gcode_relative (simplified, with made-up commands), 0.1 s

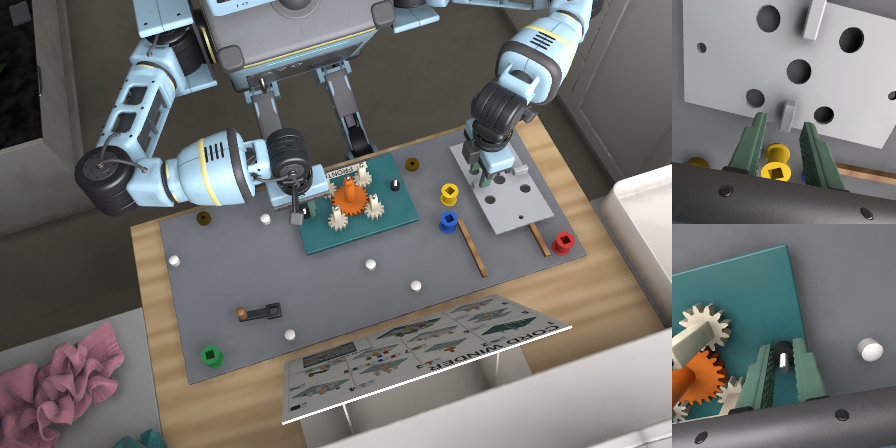R 444 -103 37, 0 1 -100, -1 -100 -1, 19. L 496 256 64, 0 0 -100, 100 0 0, 33. Base. Camera 1017 -133 1062, -45 7 -89, 30 95 -8

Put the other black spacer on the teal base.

T1 G91 G1 X0.0 Y0.0 Z-0.4 A0.0 B0.0 C0.0 S0.0
